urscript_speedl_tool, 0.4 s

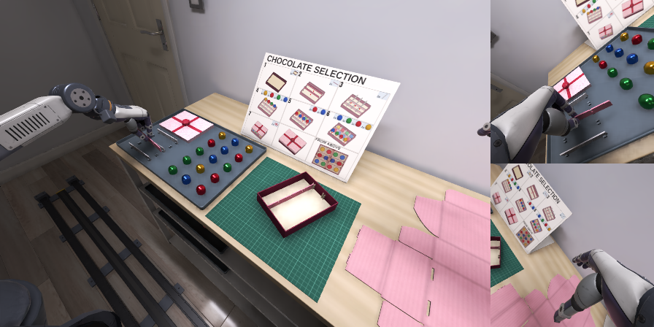R 420 211 245, 0 100 0, 27 0 96, 96, tips 15 -12 123, 21 106 124, 4 106 125, -13 107 122, -28 104 102. L -330 414 554, 6 99 9, -59 11 -80, 0, tips 15 -40 125, 17 -53 126, 6 -44 69, -10 -41 61, -22 -40 55. Base. Head 15 44. Camera 483, 0 70 72, 100 0 0

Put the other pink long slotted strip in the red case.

speedl(in_tool([0.000, 0.000, 0.000, 0.00, 0.00, 0.00]), a=5) # right
rq_move(0) # right
set_thumb([0.000, 0.000, 0.000]) # right
set_index([0.000, 0.000, 0.000]) # right
set_middle([0.000, 0.000, 0.000]) # right
set_ring([0.000, 0.000, 0.000]) # right
set_little([0.000, 0.000, 0.000]) # right
speedl(in_tool([0.191, -0.039, -0.007, -0.02, 0.06, 0.70]), a=5) # left
rq_move(255) # left
set_thumb([0.000, 0.000, 0.000]) # left
set_index([0.000, 0.000, 0.000]) # left
set_middle([0.000, 0.000, 0.000]) # left
set_ring([0.000, 0.000, 0.000]) # left
set_little([0.000, 0.000, 0.000]) # left
set_base([0.000, 0.000, 0.000])
set_head([0.00, 0.00])
